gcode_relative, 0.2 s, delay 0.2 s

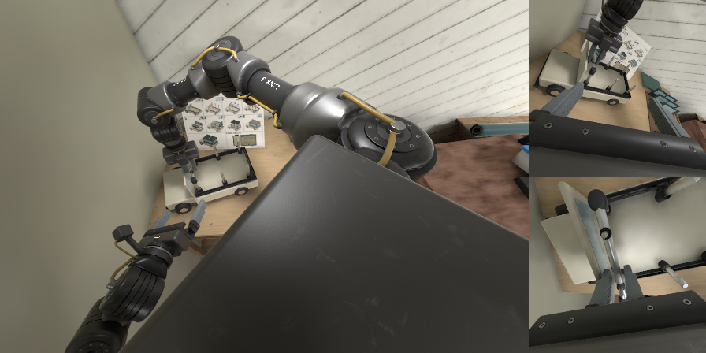R 587 -203 189, -2 0 -100, -53 -85 1, 22. L 386 -68 317, 52 -77 -38, -68 -64 36, 110. Base. Head -52 57. Camera 93 -55 787, 33 -42 -84, -79 -62 0

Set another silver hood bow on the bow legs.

T1 G91 G1 X0.2 Y-0.1 Z19.7
